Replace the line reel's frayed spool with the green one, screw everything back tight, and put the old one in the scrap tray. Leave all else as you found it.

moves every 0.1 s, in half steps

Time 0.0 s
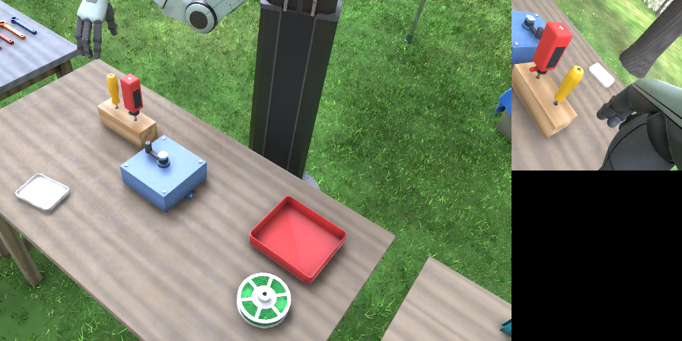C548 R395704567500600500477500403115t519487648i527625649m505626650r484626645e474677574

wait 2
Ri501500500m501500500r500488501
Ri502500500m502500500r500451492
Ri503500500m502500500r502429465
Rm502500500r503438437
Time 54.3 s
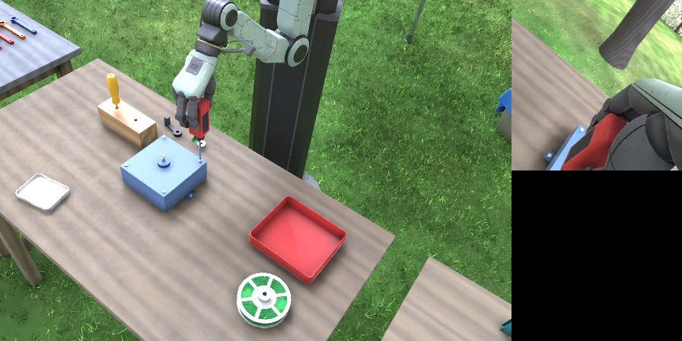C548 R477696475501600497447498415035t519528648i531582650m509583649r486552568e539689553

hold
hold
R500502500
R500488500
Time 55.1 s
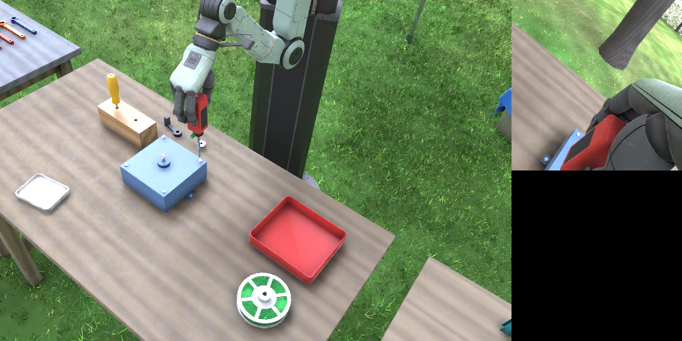C548 R475691473501600498447499415036t519528648i531583650m508583650r486552568e534688548

R449494432
R447498428
R447500432t504539486i497480494m499481493
R448500436
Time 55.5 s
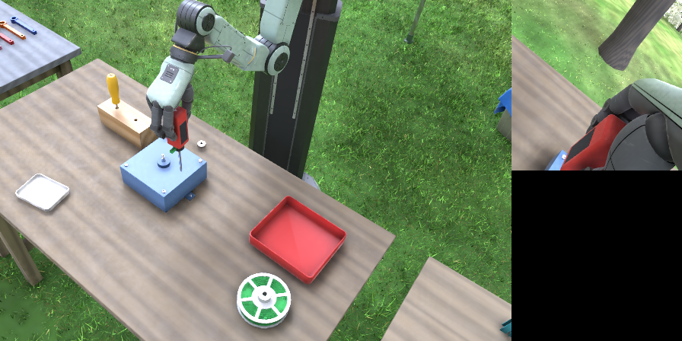C548 R463691457502600498447500415036t519528648i531583650m508583650r486552568e522686535

R452504439t504538487
R458508445
R474506466
hold
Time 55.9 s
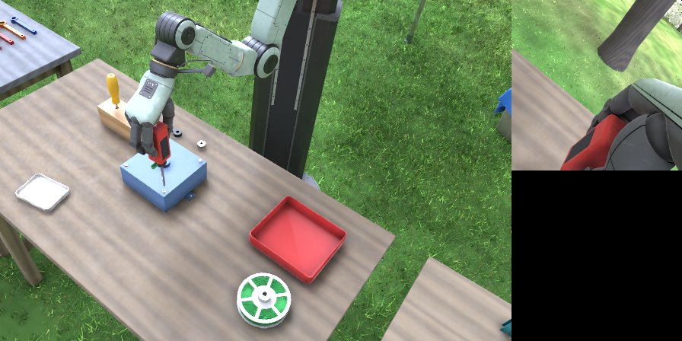C548 R455692446502600498447500415036t519528648i530583650m508583650r486552568e515682527

R502498502
hold
hold
hold
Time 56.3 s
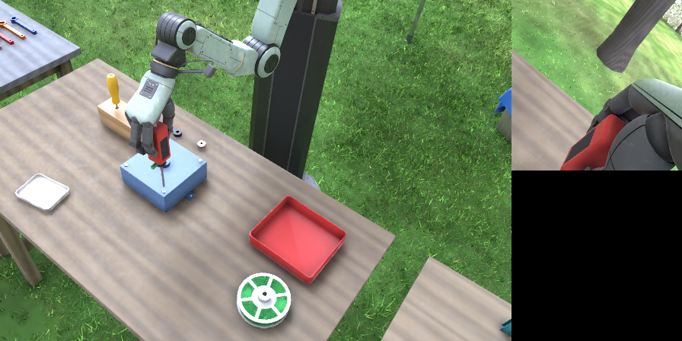C548 R455692446501600498447499415036t519528648i530583650m508583650r486552568e515682528

R498500500
hold
R500498500
hold
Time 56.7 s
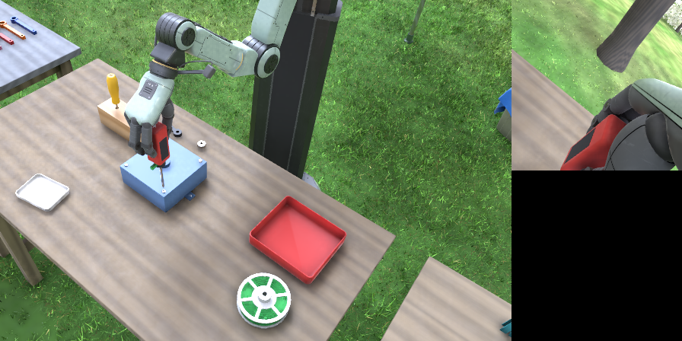C548 R455693446502600498447499415036t519528648i530583650m508583650r486552568e515682528

hold
R502508500500500502500
R502516500
R502516502
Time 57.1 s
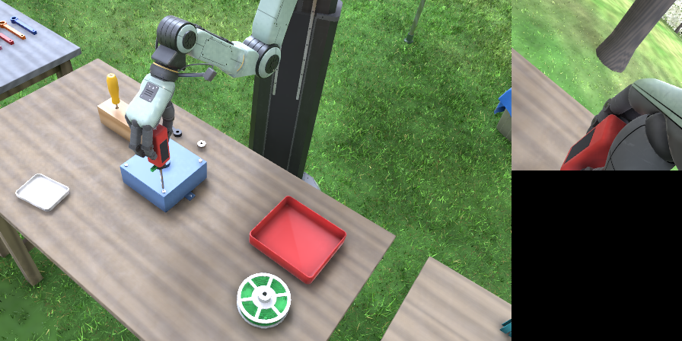C548 R455695446501600498447498415036t519528648i530583650m508583650r486552568e516683529

R502514502t503539487
R502520500
R500524500
R502522502
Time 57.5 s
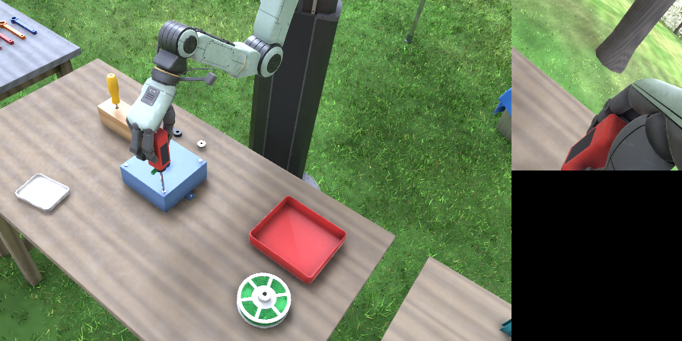C548 R455697446500600497447497415036t518529648i530583650m508583650r486552568e517683530

Rt505541485i498478493m499480492
Rt506543484i498477493m499479492
R500520500t506544483
R500520500t506545482i498476492m499478491
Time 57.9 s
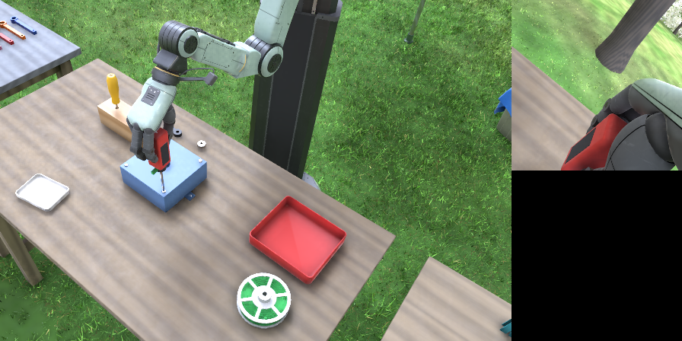C548 R455697446500600497447497415035t519528648i530583650m508583649r486552568e517683530

hold
hold
R500518500
hold
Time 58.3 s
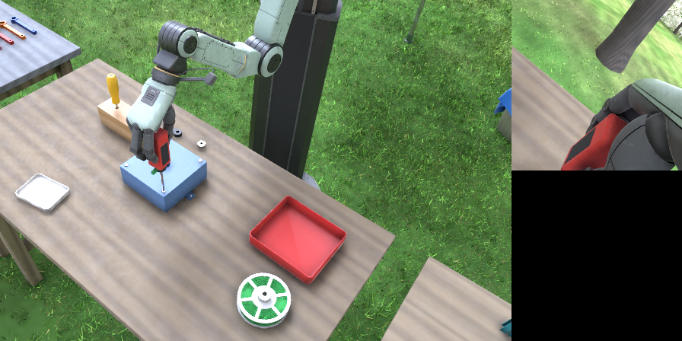C548 R455697446500600497447498415035t519529648i531582650m508583649r486552568e517683530

R502516500
Rt506544483i497477493
hold
R500516502t505543484i497478493m499479492
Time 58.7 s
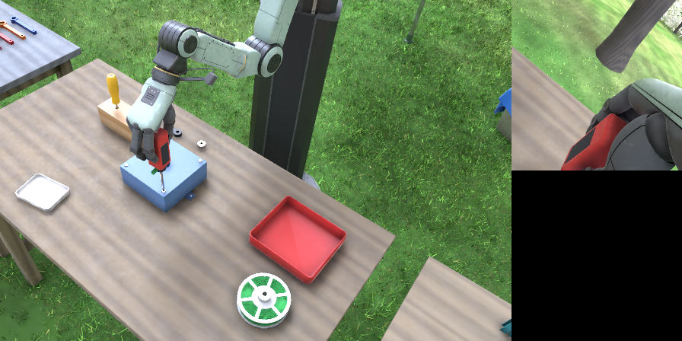C548 R455697446500600497447498415035t519528648i531582650m508583649r486552568e517683530

hold
R500516500
Rt505542484
hold
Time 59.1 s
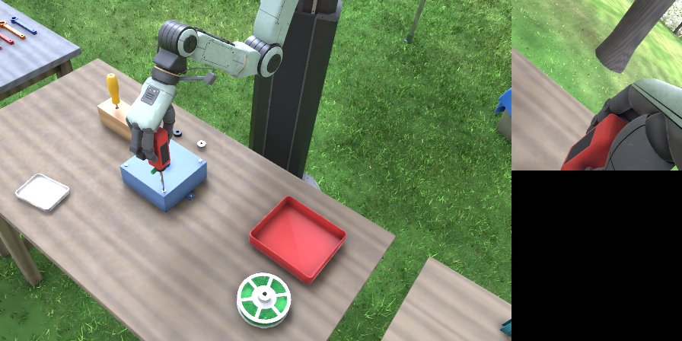C548 R455697446500600497447498415035t519528648i531583650m508583649r486552568e517683529

R502516500
hold
R500516500
hold
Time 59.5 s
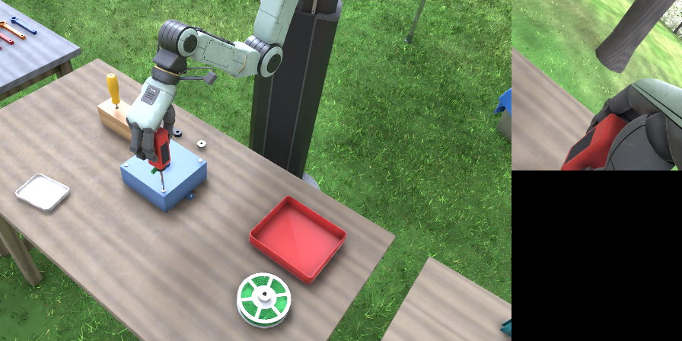C548 R455696446500600497447498415035t519528648i531583650m508583649r486552568e517683529

hold
R502516502
hold
R500516500
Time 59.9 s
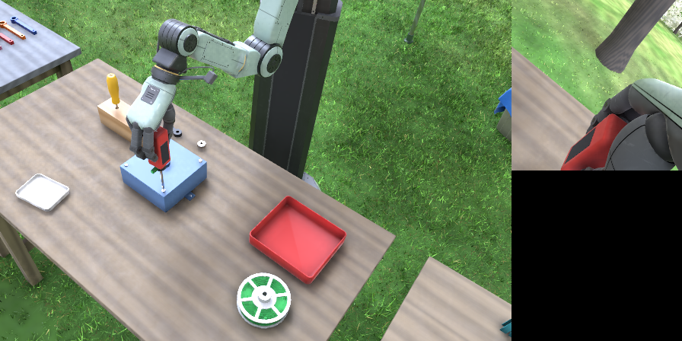C548 R455696446500600497447498415035t519528648i531582650m508583649r486552568e517683529

R500516500
hold
R502516500
hold
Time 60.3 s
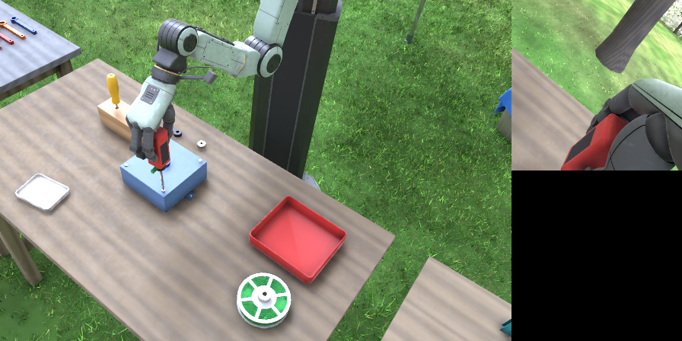C548 R455696446500600497447498415035t519528648i531582650m508583649r486552568e517683529

hold
hold
hold
hold
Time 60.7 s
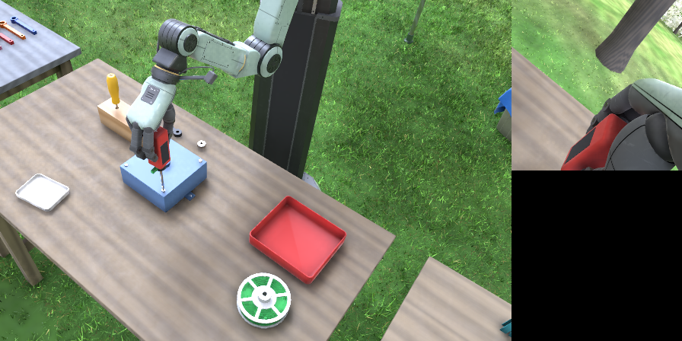C548 R455696446500600497447498415035t519528648i531582650m508583649r486552568e517683529

hold
hold
hold
hold
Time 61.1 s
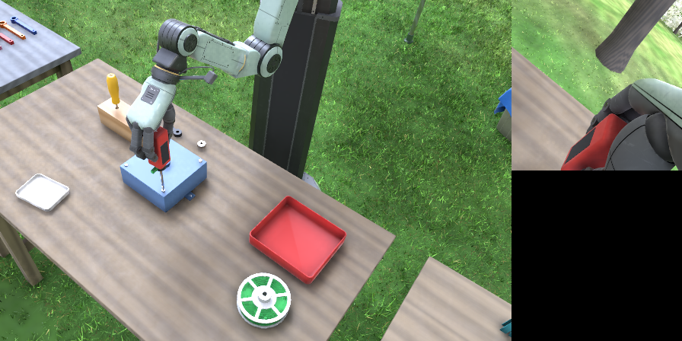C548 R455696446500600497447498415035t519528648i531582650m508583649r486552568e517683529

hold
hold
hold
hold
